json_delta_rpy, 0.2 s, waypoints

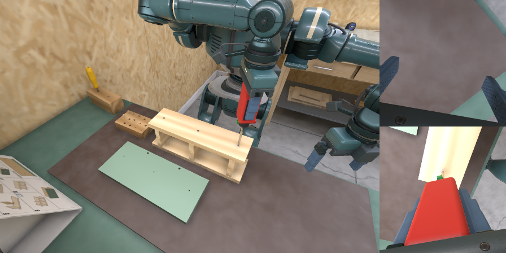R 381 135 1133, 0 0 -100, -87 -49 0, 42. L 360 375 1019, 0 0 -100, -51 86 0, 110. Base. Camera 773 189 1429, -62 -36 -70, -49 87 -2

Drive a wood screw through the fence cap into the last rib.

{"right": {"position": {"x": 0.7, "y": 0.3, "z": 15.3}, "rotation": {"roll": -0.5, "pitch": 0.4, "yaw": -1.1}, "grip": 0.29}, "left": {"position": {"x": 1.5, "y": 0.3, "z": -0.7}, "rotation": {"roll": 0.0, "pitch": 0.1, "yaw": 0.0}}, "base": {"forward": 0.0, "left": 0.1, "turn_left": 0.0}}
